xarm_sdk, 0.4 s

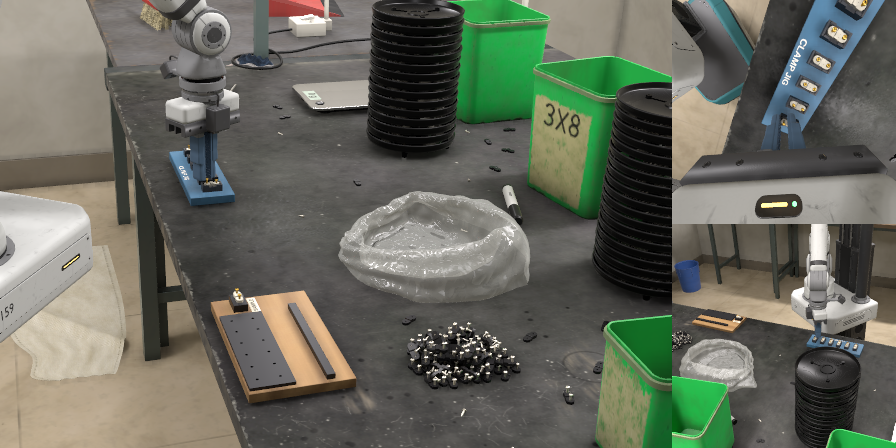R 291 318 807, 0 -1 -100, 41 91 -1, 9. Camera 919 -1003 1385, -27 87 -42, 95 31 3
arm.set_servo_cartesian([291.2, 318.0, 806.7, -179.5, -0.1, 155.8])
arm.set_gripper_position(73)

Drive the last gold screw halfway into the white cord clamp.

arm.set_servo_cartesian([291.4, 311.4, 807.1, -179.9, -0.2, 211.8])
arm.set_gripper_position(75)
